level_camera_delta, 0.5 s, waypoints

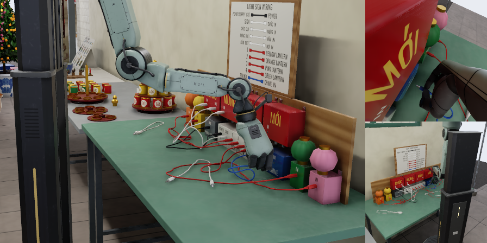R 255 507 1516, 6 89 45, 34 41 -85, 0, tips 23 43 129, 25 65 131, 8 54 75, -14 52 67. Base. Camera 546, 0 23 97, 100 -2 0

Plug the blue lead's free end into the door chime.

R516502506500500500501t502510494i502491494m500499501r500500500 B500500500
